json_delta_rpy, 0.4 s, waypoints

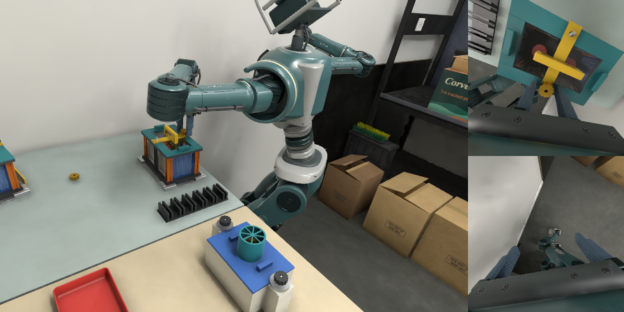R 102 -469 217, 0 0 -100, -98 -18 0, 110. L 311 225 144, 0 0 -100, 94 -34 0, 38. Base. Camera -187 1073 613, 30 -82 -49, -91 -39 11

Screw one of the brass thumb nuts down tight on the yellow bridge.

{"right": {"position": {"x": -0.1, "y": 0.0, "z": -0.1}}, "left": {"position": {"x": 0.7, "y": -0.4, "z": -0.4}, "rotation": {"roll": -0.1, "pitch": 0.0, "yaw": 49.3}}, "base": {"forward": -0.3, "left": -0.3, "turn_left": 0.0}}
